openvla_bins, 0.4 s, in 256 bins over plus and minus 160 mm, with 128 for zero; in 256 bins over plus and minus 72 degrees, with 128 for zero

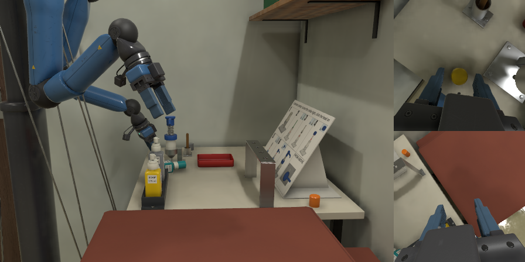R -86 -52 915, 46 89 -1, -39 19 -90, 56. L -184 86 1592, 40 82 41, 48 19 -86, 56. Base. Camera 466, -1 -98 -22

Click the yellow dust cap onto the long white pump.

128 128 128 128 128 128 151 134 139 133 128 128 128 117 128 128 128
